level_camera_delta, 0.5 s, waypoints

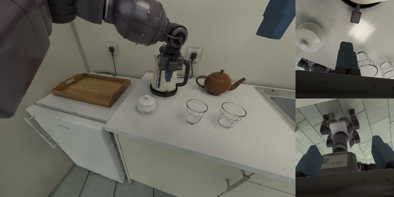R 205 9 145, 0 100 0, 96 0 -29, 94. L 93 224 460, -2 100 10, 100 1 7, 0. Camera 383, 0 60 80, 100 0 0

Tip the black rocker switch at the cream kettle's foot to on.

R499499499500500500500 L515520510501499499501
